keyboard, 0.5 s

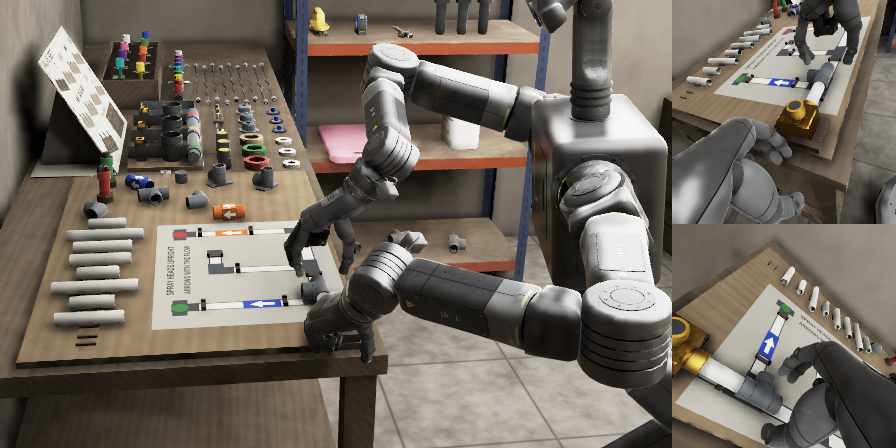R -7 650 1381, -2 100 1, -99 -2 -10, 58, tips 15 10 125, 23 84 126, 6 83 125, -10 40 66, -21 39 59. L 35 684 1172, 20 94 28, 81 0 -59, 42, tips 15 -18 124, 23 -75 125, 6 -75 125, -10 -40 66, -21 -39 60. Base. Camera 1571, 1 38 92, 100 -2 0

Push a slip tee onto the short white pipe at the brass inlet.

R> d25 f23 w38 i7 q2
